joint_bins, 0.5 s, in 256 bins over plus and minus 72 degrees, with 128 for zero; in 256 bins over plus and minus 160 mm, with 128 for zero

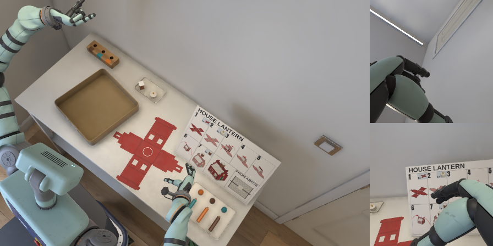R joints 60 120 -32 127 -68 33 -125, 476 -246 306, 15 76 -63, 98 -20 -1, 81, tips 13 -10 103, 18 89 104, 3 90 105. L joints 137 89 -83 73 -14 39 32, 582 294 670, 95 -21 24, 27 94 -23, 61, tips 13 11 103, 13 -89 104, 5 -36 63. Torso joints 161. Base. Camera 171 -456 1549, 35 24 -91, 69 -72 7

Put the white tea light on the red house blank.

128 128 128 128 128 128 128 255 128 128 128 128 128 128 128 128 128 119 108 118 126 85 149 107 192 128 128 128 128 128 128 128 128 128 128 128 128 128
